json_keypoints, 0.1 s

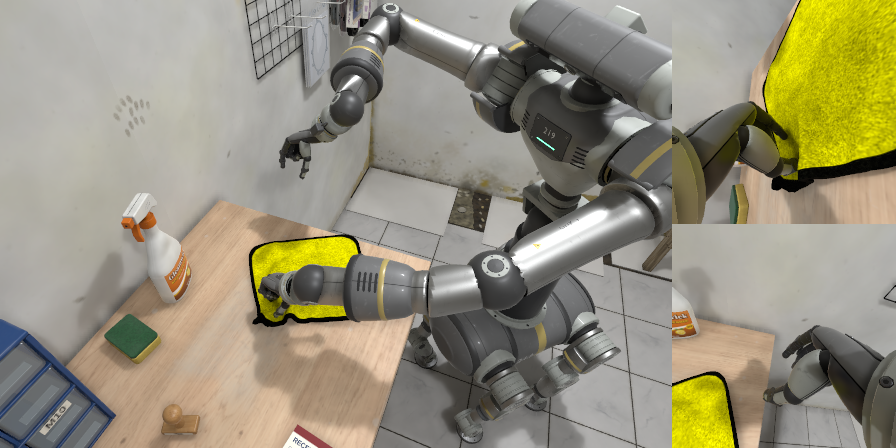R 610 -296 1061, 37 20 -91, 47 -88 0, 33, tips 12 8 105, 12 71 105, 5 36 63, -8 34 55, -18 33 50. L 745 -59 893, 43 -1 -90, 0 100 0, 18, tips 11 -18 104, 12 -60 106, 5 -37 62, -8 -34 55, -18 -33 50. Camera 804 466 1653, -26 -66 -71, -92 38 -1
{"right": {"points": [565.8, -320.3, 1170.2, 597.9, -273.2, 1061.4, 622.9, -319.7, 1061.4], "thumb": [12.1, 8.1, 104.8], "index": [12.4, 70.6, 105.3], "middle": [5.4, 36.4, 62.8], "ring": [-8.2, 33.6, 55.1], "little": [-18.3, 32.9, 50.4]}, "left": {"points": [693.6, -58.1, 1001.3, 744.8, -39.6, 892.6, 744.7, -77.9, 892.8], "thumb": [11.0, -17.6, 104.4], "index": [11.8, -60.2, 105.7], "middle": [4.9, -36.8, 62.4], "ring": [-8.0, -34.2, 55.0], "little": [-17.8, -33.1, 49.7]}}

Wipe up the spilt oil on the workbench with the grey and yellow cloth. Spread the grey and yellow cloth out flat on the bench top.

{"right": {"points": [566.5, -320.4, 1170.3, 598.5, -273.2, 1061.5, 623.6, -319.9, 1061.5], "thumb": [12.2, 8.6, 104.7], "index": [12.5, 70.8, 105.3], "middle": [5.4, 36.4, 63.1], "ring": [-8.2, 33.6, 55.6], "little": [-18.0, 32.2, 49.9]}, "left": {"points": [694.3, -56.7, 998.4, 745.2, -46.6, 889.6, 745.1, -67.4, 889.7], "thumb": [13.0, -22.6, 104.4], "index": [12.8, -53.2, 105.7], "middle": [4.8, -37.0, 62.6], "little": [-17.2, -33.2, 48.9]}}
